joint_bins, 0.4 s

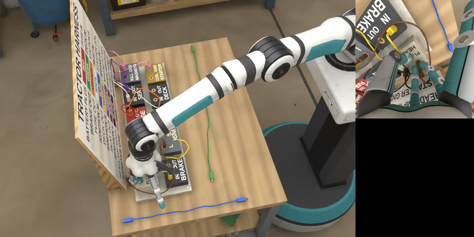R joints -18 72 32 -1 71 19, 796 236 92, 8 0 -100, 100 0 8, 22, tips 0 -17 146, 113 -36 129, 11 16 148, -11 16 148, -109 -35 132. Torso joints 745. Base. Camera 731 747 1171, -6 -55 -84, -98 18 -5

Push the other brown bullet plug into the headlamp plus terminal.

127 118 150 128 116 129 52 128 118 128 128 128 128 135 137 128 121 137 128 128 128 128 128 128 128 128
